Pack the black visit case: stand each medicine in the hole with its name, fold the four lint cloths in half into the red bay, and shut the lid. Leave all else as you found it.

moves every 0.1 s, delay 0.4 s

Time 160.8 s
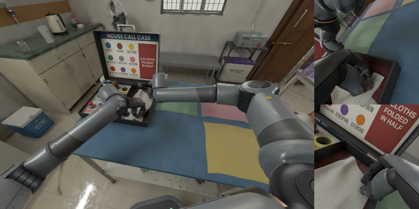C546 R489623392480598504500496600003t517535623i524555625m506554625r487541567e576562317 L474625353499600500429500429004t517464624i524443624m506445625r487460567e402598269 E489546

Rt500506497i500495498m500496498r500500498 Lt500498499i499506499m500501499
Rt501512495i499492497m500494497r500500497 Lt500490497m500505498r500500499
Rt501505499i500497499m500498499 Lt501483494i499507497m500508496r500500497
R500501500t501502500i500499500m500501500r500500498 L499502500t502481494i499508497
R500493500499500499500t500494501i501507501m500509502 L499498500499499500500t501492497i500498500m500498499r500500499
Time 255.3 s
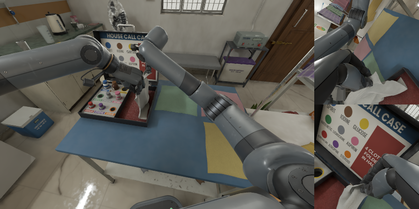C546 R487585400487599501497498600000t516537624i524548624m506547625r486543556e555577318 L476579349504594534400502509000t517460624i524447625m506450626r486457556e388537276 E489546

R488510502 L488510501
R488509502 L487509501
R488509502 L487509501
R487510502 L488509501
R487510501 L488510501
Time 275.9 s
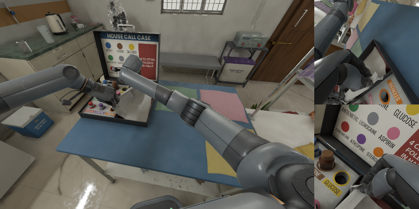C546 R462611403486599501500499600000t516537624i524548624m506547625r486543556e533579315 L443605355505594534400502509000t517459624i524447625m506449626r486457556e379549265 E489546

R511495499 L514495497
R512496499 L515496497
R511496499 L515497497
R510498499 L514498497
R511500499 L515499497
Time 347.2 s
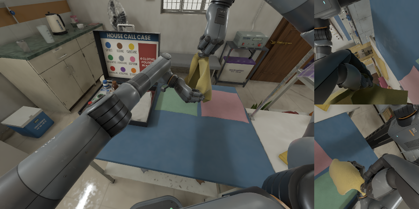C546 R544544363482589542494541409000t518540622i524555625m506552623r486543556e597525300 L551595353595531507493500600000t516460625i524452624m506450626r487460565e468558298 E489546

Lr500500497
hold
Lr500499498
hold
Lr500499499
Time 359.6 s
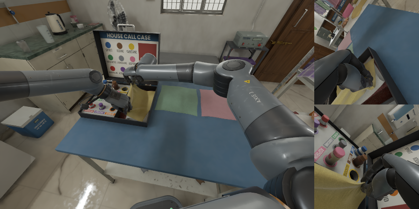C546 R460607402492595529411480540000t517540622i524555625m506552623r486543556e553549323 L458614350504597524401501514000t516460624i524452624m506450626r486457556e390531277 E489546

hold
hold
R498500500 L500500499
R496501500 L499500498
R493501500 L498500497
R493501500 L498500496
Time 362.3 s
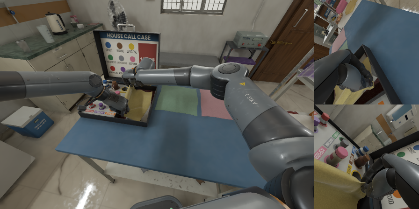C546 R458610402490595530411478541000t517540622i524555625m506552623r486543556e552551323 L454615349494597525401491514000t516460624i524452624m506450626r486457556e390528275 E489546

R515507498500500501500 L499502500502500509500
R514507497500500501500 L499502500501500509500
R514507497500500501500 L499503500501500509500e514487506
R513508498500500501500 L500503499501500509500
R513508498500500502500 L500502500502500509500
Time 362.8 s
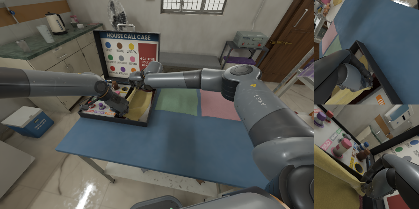C546 R467613401488594530412475541000t517540622i524555625m506552623r486543556e561552322 L452616349480594528404475513000t516460624i524452624m506450626r486457556e394523277 E489546

R510506498 L500502500502500507500
R506503499 L500501499501500504500
R503502499
hold
hold
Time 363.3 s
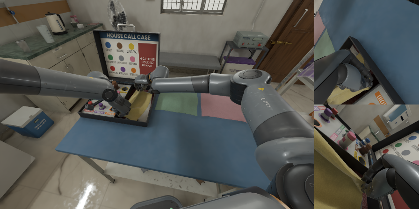C546 R474618399485594531413473541000t517540622i524555625m506552623r486543556e568555321 L451618349464588531410459512000t516460624i524452624m506450626r486457556e401517280 E489546

L500500500
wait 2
L502500499
L504500499500500499500
L506500499499500498500
L507501498499500497500
L508501498500500497500
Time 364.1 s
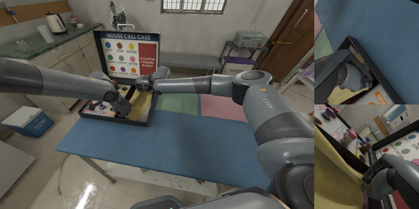C546 R475618399485594531413473541000t517540622i524555625m506552623r486543556e570556320 L451618349463587531410457512000t516460624i524452624m506450626r486457556e403516281 E489546

L508500499500500497500
L506500499500500497500
L504500499
hold
hold
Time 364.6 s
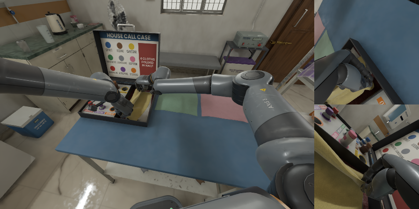C546 R475618399485594531413473541000t517540622i524555625m506552623r486543556e570556320 L454618348466589530409461512000t516460624i524452624m506450626r486457556e403517282 E489546

hold
Lt502484494i500506497m500508495r500500501
Lt501498498i501494501m500495498r500501504
Lt501514500i502481501m500483499r500502508
Lt501519500i502478500m500481499r500500507
Rm500495498 Lt500519500m500483500r500501505
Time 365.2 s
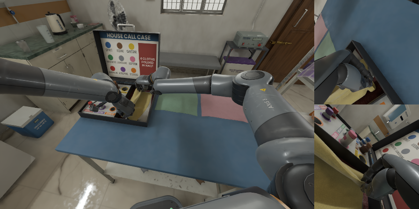C546 R475618399485594531413473541000t517540622i524555625m506552623r486543556e570556320 L457618348468590530408463513000t516460624i524452624m506450626r486457556e403518282 E489546

Lr500501503
Lt500504500
Rt501512496 Lt500501500i500499500m500499500
hold
hold
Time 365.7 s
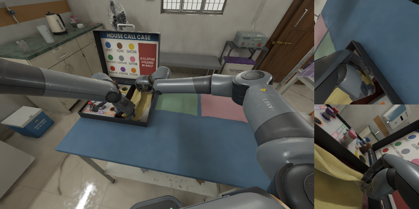C546 R475618399485594531413473541000t517540622i524555625m506552623r486543556e570556320 L456618348468590530408463513032t517477624i526429625m506429625r487459565e403518282 E489546

hold
Ri499491497
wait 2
Rm500494497
Ri499491496 L501497499499500499500
L502491497499500498500
L503485495500500497500
L504480493500500496500e494491489
L503478491499500494500
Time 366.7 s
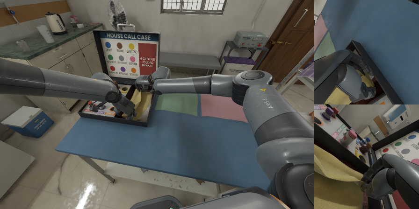C546 R475618399485594531413473541000t517540622i524555625m506552624r486543556e570556320 L457618348468590530408463513036t517479624i526428625m506427625r487460566e403518282 E489546

L502477491498500492500
L500478490498500490500
R499500500 L497478490498500488500
L497481492498500489500
L498487494498500492500
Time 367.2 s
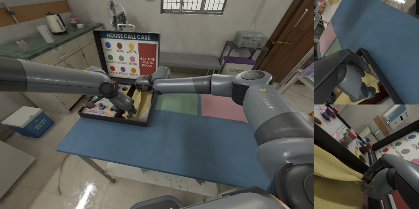C546 R475618399485594531413473541000t517540622i524555625m506552624r486543556e570556320 L458608344476593529405471513036t517479624i526428625m506427625r487460566e399515277 E489546

L499493496498500495500
L500497499
hold
L500500500
hold
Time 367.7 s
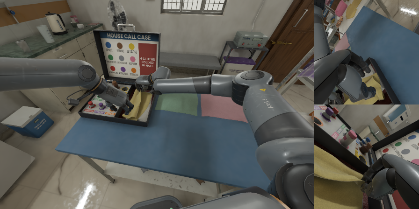C546 R475618399485594531413473541000t517540622i524555625m506552624r486543556e570556320 L458599340493596526402489514036t517479624i526428625m506427625r487460566e389518268 E489546

L502502502499500499500
L505506506498500498500
L508510511496500498500e509505516
L511513515495499497500
L512515517494499496500
L512516516494500496500
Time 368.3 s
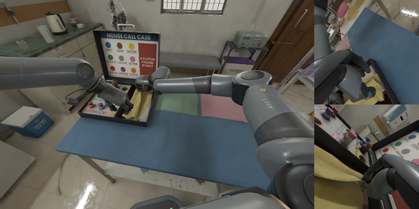C546 R475618399485594531413473541000t517540622i524555625m506552624r486543556e570556320 L458599340495597525401491514036t517479624i526428625m506427625r487460566e389519268 E489546

L511519514495500497500
L509521511496500498500
L507519508496500500500e512512515
L505514505e510506511
L502508503499500500500
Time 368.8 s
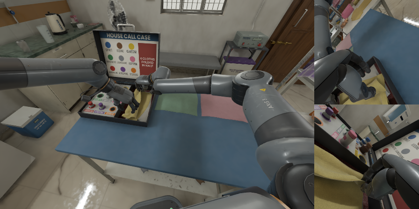C546 R475618399485594531413473541000t517540622i524555625m506552624r486543556e570556320 L464606347500599515401498514036t517479624i526428625m506427625r487460566e395526279 E489546

hold
hold
hold
hold
L500502500
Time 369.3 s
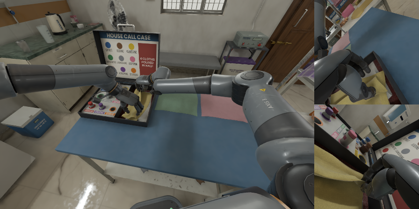C546 R475618399485594531413473541000t517540622i524555625m506552624r486543556e570556320 L467615351502600508401500514036t517479624i526428625m506427625r487460566e400532286 E489546

L500506500
L500509500499500500500
L500509500
L500507500
L499505500
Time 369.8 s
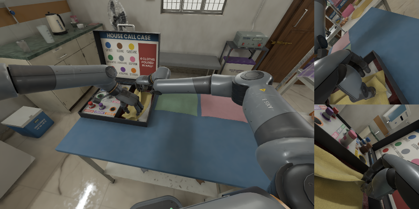C546 R475618399485594531413473541000t517540622i524555625m506552624r486543556e570556320 L467616351502600508401500514036t517479624i526428625m506427625r487460566e400533286 E489546

L499502500499500501500
hold
L501500500500500500500
hold
hold
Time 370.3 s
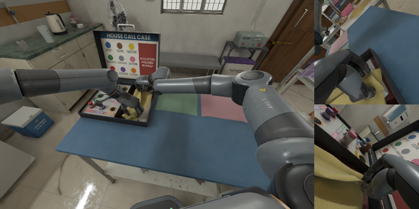C546 R475618399485594531413473541000t517540622i524555625m506552624r486543556e570556320 L467620351501600507401500514036t517479624i526428625m506427625r487460566e400535287 E489546

Lt500497500i500503500m500503500
Lt500495500i500505500m500505500
Lt500495500m500505500
Lt500495500i500505500m500505500
Lt500496500i500505500m500505500
Lt500496500i500505500m500505500
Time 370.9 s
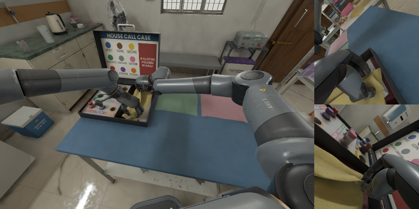C546 R475618399485594531413473541000t517540622i524555625m506552624r486543556e570556320 L467620351501600507401500514035t517479624i526428625m506428625r487460566e401535287 E489546

Lt500496500i500505500m500505500
Lt500496500i500505500m500505500
Lt500496500i500505500m500505500
Lt500496500i499505500m500505500
Lt500495500i499506500m500506500
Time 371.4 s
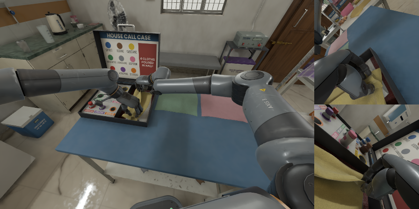C546 R475618399485594531413473541000t517540622i524555625m506552624r486543556e570556320 L467620351501600507401500514019t517472624i525436625m506436625r487460566e401535287 E489546

Lt500495500i499506500m500506500
Lt500495500i499507500m500506500
Lt500494500i499507499m500506500
Lt500493499i499507498m500506499
Lt500495499i500505499m500503499
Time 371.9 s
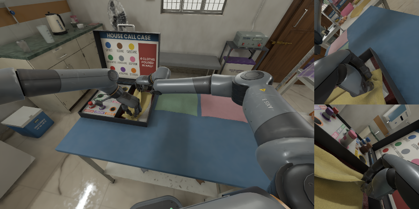C546 R475618399485594531413473541000t517540622i524555625m506552624r486543556e570556320 L467620351501600507401500514006t517466624i524443625m506444625r487460566e401535287 E489546

Lt501488496i499508497m500506497r500500499
Lt502482494i499511496m500508495r500500497
Lt502478493i499512496m500510495
Lt502478492r500500497
Lr500500497
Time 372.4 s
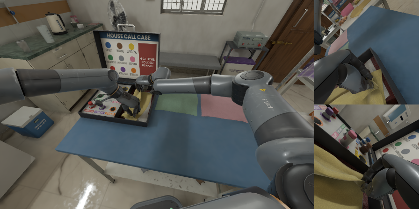C546 R475618399485594531413473541000t517540622i524555625m506552624r486543556e570556320 L467620351501600507401500514000t517465625i524447626m506449626r487460566e401535287 E489546

hold
Lm500508495r500500497
R500499500 L499499500
R500495500499499499500 L498494499501500500500r500499497
R500490501499498498500 L497488499503500500500
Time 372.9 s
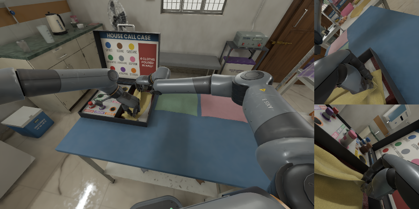C546 R475618399485594531413473541000t517540622i524555625m506552624r486543556e570556320 L467620351501600507401500514000t516464625i524448625m506451625r487460562e401535287 E489546

R500484501499498497500 L495482500504500499500r500499498e494487491
R500481501499499496500 L495478499504500499500r500499499
R500478501499498496500 L496476499503500499500r500499499
R501478501499498497500 L498476498502500500500r500499499
R502476502498498497500 L500476499502500500500
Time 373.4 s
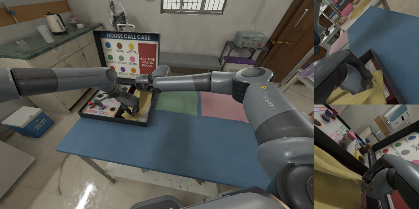C546 R475616399486594530412474539000t517540622i524555625m506552624r486543556e569552320 L467617351501600509401500514000t516464624i524448625m506451625r487459558e399534286 E489546

R503476501498497497500 L501476499
R502476501498497497500e498487499 L502477498501500500500e499488493
R502477501498498497500 L502477498502500500500e500487494
R501481500 L502482499
R501488500500499499500 L501489499t503479493
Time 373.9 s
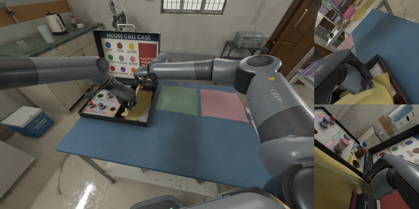C546 R475604400491596527409481537000t517540622i524555625m506552624r486543556e567544321 L465604351502599515401500514000t516464624i524448625m506451625r486457556e396527281 E489546

R501495501 L500495500
L500498500
hold
hold
hold
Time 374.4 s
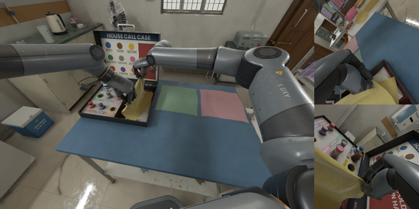C546 R476594400493597524407485533000t517540622i524555625m506552624r486543556e567539321 L466594351503599517401500514000t516464625i524448625m506451625r486457556e395522278 E489546

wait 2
R503492500499500499500 L503493499
R506484500 L506485499501500499500
R508476499500499499500 L508477498
R510472499500498498500 L509473497501500500500e504487496
R511470499499498498500 L511471498502500500500e505485496
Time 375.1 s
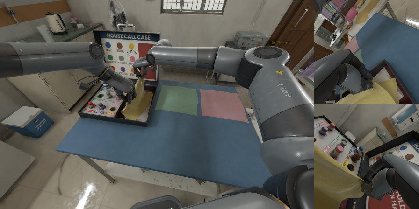C546 R477593400494597524407486533000t517540622i524555625m506552624r486543556e567539320 L466593350503599517401500514000t516464625i524448625m506451625r486457556e395522278 E489546

R513472499 L512472498e505488497
R515472499499499499500 L514474497501500500500
R517475498499499498500 L517476497
R521477498 L521478496
R524481497e516490492 L524481496e507497505
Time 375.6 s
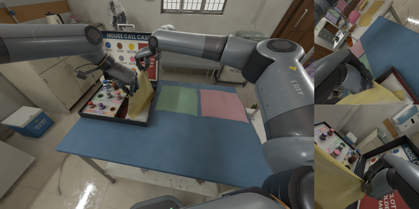C546 R482580399496597523406488531000t517540622i524555625m506552624r486543556e569535319 L471580350504598519401501514000t516464625i524448625m506451625r486457556e397517276 E489546

R527484496 L526485495e508498506
R529489496 L527490495
R530496496 L529496495
R531502496 L530502495
R530507495 L529507495e515495508
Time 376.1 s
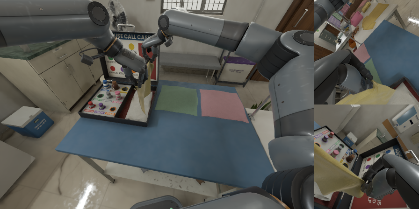C546 R492568398497598522405490530000t517540622i524555625m506552624r486543556e575530316 L482568348504598520401501514000t516464625i524448625m506451625r486457556e400513277 E489546

R528510495 L528511495
R525515496 L525516495
R521520497 L520519496
R512518499 L511518497
R505514500e503501498 L503515499
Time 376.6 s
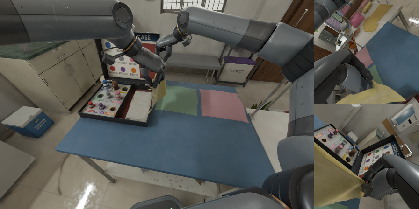C546 R509568395497598522405490530000t517540622i524555625m506552624r486543556e587530310 L498567345503598520401501514000t516464625i524448625m506451625r486457556e408511281 E489546

R501508500 L500508499
hold
hold
L500501499
R500500500
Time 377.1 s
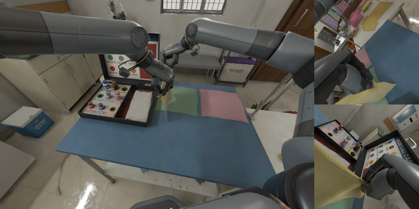C546 R516576394497598522405490530000t517540622i524555625m506552624r486543556e593532306 L505576344504598520401501514000t516464625i524448625m506451625r486457556e413512285 E489546

hold
hold
hold
hold
hold
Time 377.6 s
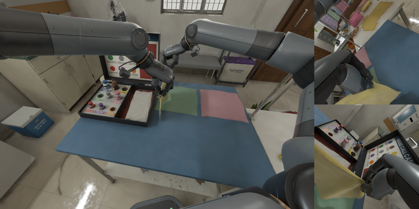C546 R516576394497598522405490530000t517540622i524555625m506552624r486543556e593532306 L505576344504598520401501514000t516464625i524448625m506451625r486457556e413512285 E489546

hold
hold
hold
hold
hold
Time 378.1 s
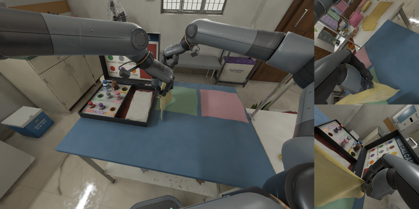C546 R516576394497598522405490530000t517540622i524555625m506552624r486543556e593532306 L505576344504598520401501514000t516464625i524448625m506451625r486457556e413512285 E489546

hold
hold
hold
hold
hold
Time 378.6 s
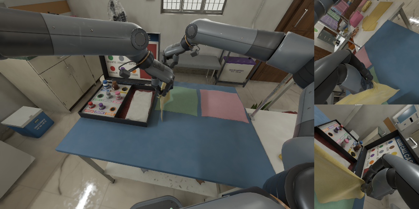C546 R516576394497598522405490530000t517540622i524555625m506552624r486543556e593532306 L505576344504598520401501514000t516464625i524448625m506451625r486457556e413512285 E489546

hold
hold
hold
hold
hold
